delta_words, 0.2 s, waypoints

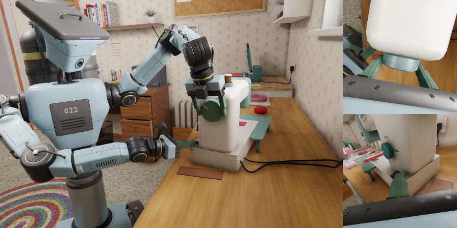R 57 368 791, 91 13 40, 41 0 -91, 0. L 119 225 723, 23 94 24, 86 -8 -51, 76. Camera 1210, -2 30 95, 100 5 0

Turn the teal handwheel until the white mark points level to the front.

R down 8 near 1 tipnear 1 tipleft 1 open 1 L away 1 tipnear 4 tipright 8 close 9
